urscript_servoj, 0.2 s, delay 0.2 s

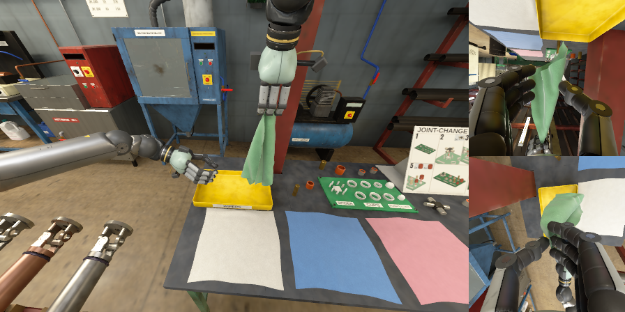R joints 153 6 -123 79 -72 50 -23, 562 -41 409, 29 1 -96, -96 -2 -29, 0, tips 0 -5 142, 23 10 147, 0 11 146, -23 10 147. L joints 100 63 -107 104 -24 44 -23, 549 131 176, 3 -91 -42, 100 3 1, 34, tips 0 27 145, 23 -25 146, 0 -25 146, -23 -25 147. Torso joints 653. Base. Head 6 37. Camera 141 10 562, 79 8 -61, 10 -100 0
servoj([2.6700, 0.0965, -2.1420, 1.3844, -1.2650, 0.8683, -0.3995]) # right
rq_move(255) # right
set_thumb([0.000, -0.005, 0.142]) # right
set_index([0.023, 0.010, 0.147]) # right
set_middle([0.000, 0.011, 0.146]) # right
set_ring([-0.023, 0.010, 0.147]) # right
servoj([1.7490, 1.1060, -1.8737, 1.8069, -0.4111, 0.7694, -0.3971]) # left
rq_move(187) # left
set_thumb([0.000, 0.027, 0.145]) # left
set_index([0.023, -0.025, 0.146]) # left
set_middle([0.000, -0.025, 0.146]) # left
set_ring([-0.023, -0.025, 0.147]) # left
set_torso([0.653])
set_base([0.000, 0.000, 0.0000])
set_head([0.0983, 0.6504])

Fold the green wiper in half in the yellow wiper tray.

set_thumb([0.000, -0.001, 0.140]) # right
set_middle([0.000, 0.003, 0.143]) # right
set_middle([0.000, -0.024, 0.146]) # left
set_ring([-0.023, -0.026, 0.147]) # left
